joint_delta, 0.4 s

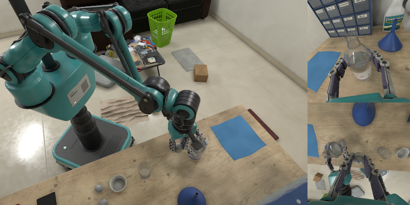R joints 0 53 116 0 89 -128, 714 -179 1002, 1 0 -100, -79 -61 -1, 31. L joints -18 71 154 21 24 157, 793 -103 908, 82 -42 -39, -45 -89 0, 66. Torso joints 244. Camera 746 -530 1679, -23 59 -77, 93 36 0

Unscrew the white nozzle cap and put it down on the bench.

R519577642497505802490 L500500500499500501495
